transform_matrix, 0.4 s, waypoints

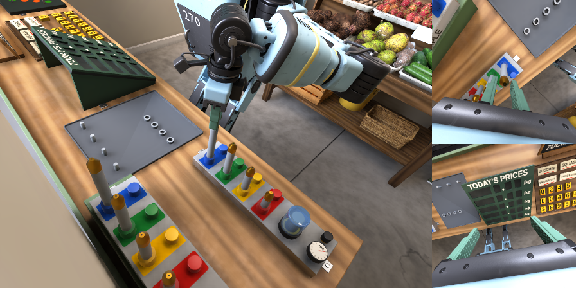R 438 -193 374, 0 0 -100, 0 -100 0, 110. L 408 396 190, 0 0 -100, -84 -54 1, 29. Base. Camera 739 676 575, -53 -43 -73, -72 68 12
right matrix: 1.000 0.000 0.003 0.438 0.000 -1.000 0.002 -0.193 0.003 -0.002 -1.000 0.374; gripper: 0.110
left matrix: 0.538 -0.843 -0.005 0.408 -0.843 -0.538 -0.003 0.396 0.000 0.006 -1.000 0.190; gripper: 0.029
base: 0.000 0.000 0.000

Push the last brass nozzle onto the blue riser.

right matrix: 1.000 0.000 0.000 0.438 0.000 -1.000 0.000 -0.193 0.000 0.000 -1.000 0.375
left matrix: 0.532 -0.847 -0.002 0.408 -0.847 -0.532 0.001 0.396 -0.002 0.001 -1.000 0.208
base: -0.001 0.000 0.000
